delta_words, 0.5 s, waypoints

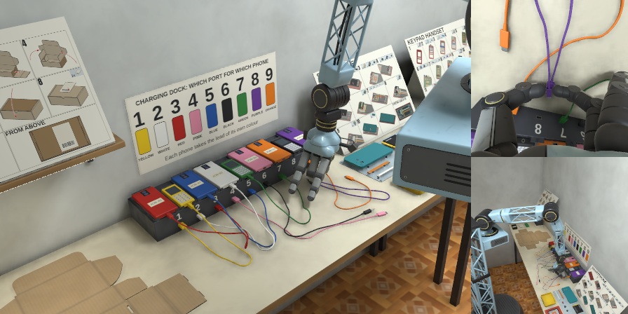R 195 799 1276, -12 99 2, -54 -5 -84, 11, tips 0 -19 157, 30 119 162, 0 15 159, -30 120 161. Base. Camera 822, -4 48 88, 100 8 0

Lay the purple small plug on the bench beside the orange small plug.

R down 12 tipaway 0 open 2t500500500i500507494m500502502r500505495 B500500500
